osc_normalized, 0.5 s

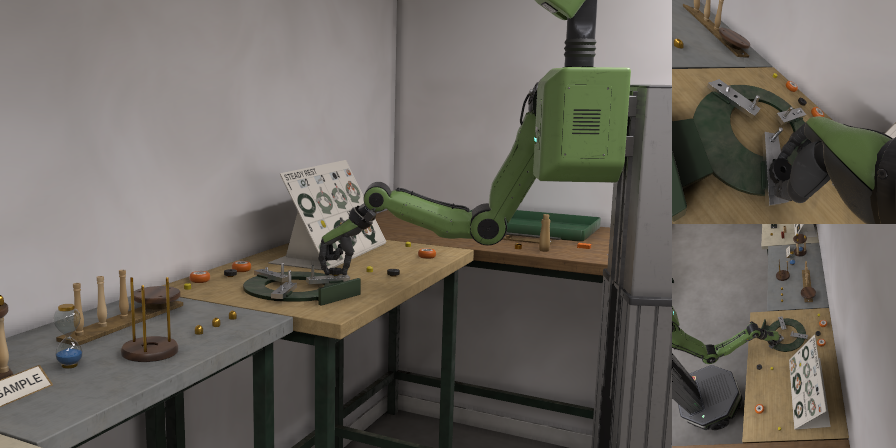R 599 -202 40, 0 0 -100, 99 -14 0, 15, tips 9 26 125, 21 68 126, 6 44 69, -10 42 61. Base. Camera 377 1797 537, 11 -98 -18, -99 -11 1

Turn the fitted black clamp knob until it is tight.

[0.000, 0.000, 0.000, 0.000, 0.000, 0.000, 0.53, -0.024, -0.134, 0.024, -0.026, 0.129, 0.027, 0.000, 0.000, 0.000, 0.000, 0.000, 0.000, 0.000, 0.000, 0.000]
